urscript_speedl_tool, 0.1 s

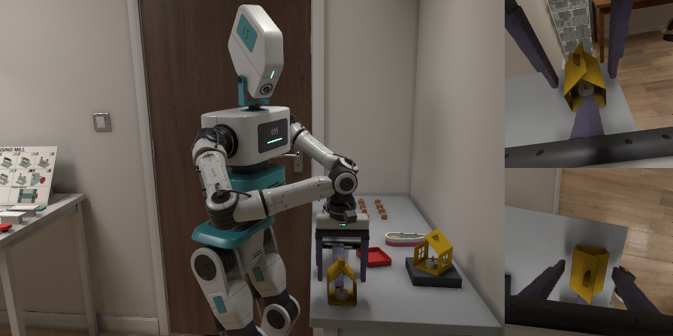R 214 534 1012, 0 100 0, -99 0 12, 99. L 216 578 1047, -12 62 -77, -99 0 15, 0. Base. Camera 1416, -1 23 97, 100 4 0

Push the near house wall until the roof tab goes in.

speedl(in_tool([0.000, 0.000, 0.000, 0.00, 0.00, 0.00]), a=5) # right
rq_move(56) # right
speedl(in_tool([0.000, 0.000, 0.000, 0.00, 0.00, 0.00]), a=5) # left
rq_move(254) # left
set_base([0.000, 0.000, 0.00])
